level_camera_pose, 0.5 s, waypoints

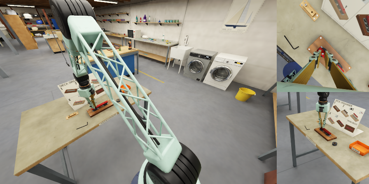R -458 691 660, 0 100 0, 17 0 99, 17. Base. Camera 769, 0 61 79, 100 0 0
R386673415500600500517500599017 B500500500

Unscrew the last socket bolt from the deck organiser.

R386673415500600500525500597000
